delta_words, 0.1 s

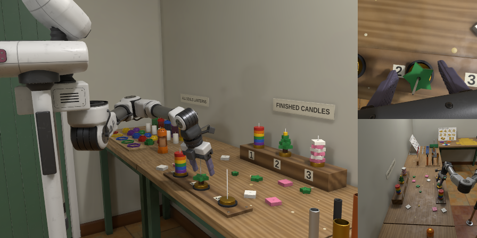R 79 403 1219, 26 93 27, 71 0 -70, 71. Base. Camera 483, -1 17 99, 100 3 0

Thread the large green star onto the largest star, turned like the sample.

R right 39 up 11 away 15 cw 3
